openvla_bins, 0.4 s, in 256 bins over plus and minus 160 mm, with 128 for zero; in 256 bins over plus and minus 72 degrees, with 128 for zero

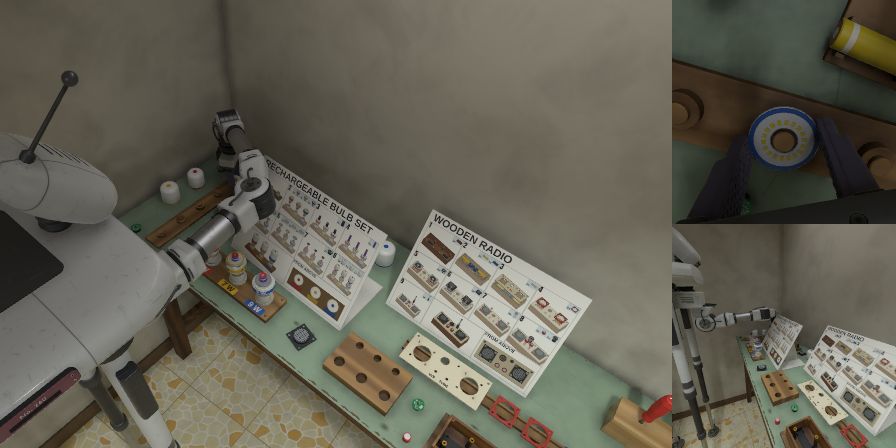R -330 -149 1677, -6 68 73, -14 72 -68, 49. Base. Camera 1199, 7 -67 -74

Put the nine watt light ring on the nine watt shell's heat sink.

131 107 96 128 131 131 91 128 128 128
